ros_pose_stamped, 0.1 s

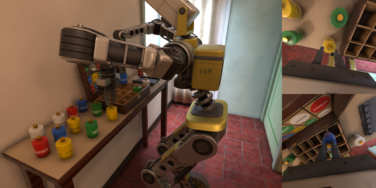R 429 -96 148, -1 0 -100, -28 -96 1, 15. L 317 204 95, 0 0 -100, -2 -100 0, 34. Base. Camera -134 808 436, 41 -83 -39, -90 -43 -3
right_pose: {position: {x: 0.4288, y: -0.0964, z: 0.1480}, orientation: {x: 0.990, y: -0.140, z: -0.004, w: 0.003}}
right_gripper: {position: 0.0148}
left_pose: {position: {x: 0.3173, y: 0.2036, z: 0.0952}, orientation: {x: -1.000, y: 0.010, z: -0.001, w: 0.001}}
left_gripper: {position: 0.0338}
base: {forward: 0.0000, left: 0.0000, turn_left: 0.000}

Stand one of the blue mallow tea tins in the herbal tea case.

right_pose: {position: {x: 0.4349, y: -0.0726, z: 0.1412}, orientation: {x: 0.991, y: -0.136, z: 0.001, w: 0.002}}
right_gripper: {position: 0.0000}
left_pose: {position: {x: 0.3174, y: 0.2036, z: 0.0955}, orientation: {x: -1.000, y: 0.009, z: -0.001, w: 0.001}}
base: {forward: -0.0002, left: 0.0000, turn_left: 0.000}
